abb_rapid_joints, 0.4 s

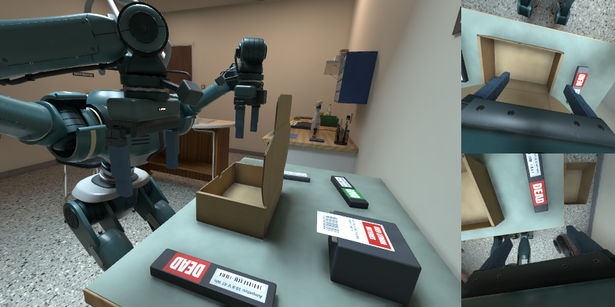R joints 129 60 -105 105 -67 104 39, 402 -298 1020, -1 0 -100, 11 -99 0, 110. L joints 122 13 -97 77 -59 97 -116, 456 21 1052, 0 0 -100, 0 100 0, 110. Torso joints 274. Base. Camera 650 -546 1153, -38 88 -28, 91 40 4
T_ROB_R: MoveAbsJ [128.8,60.3,-105.2,105.2,-66.5,103.7,38.8], vmax, fine, tool0;
T_ROB_R: g_MoveTo 110.0;
T_ROB_L: MoveAbsJ [122.4,13.2,-97.3,77.2,-59.3,97.4,-116.0], vmax, fine, tool0;
T_ROB_L: g_MoveTo 110.0;
Set_torso [274.0];
Set_base [0.0,0.0,0.0];

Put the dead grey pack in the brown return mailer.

T_ROB_R: MoveAbsJ [128.9,60.2,-105.2,105.2,-66.4,103.7,38.9], vmax, fine, tool0;
T_ROB_L: MoveAbsJ [122.4,13.4,-97.3,77.3,-59.3,97.4,-116.0], vmax, fine, tool0;
Set_base [6.8,-44.3,-2.0];
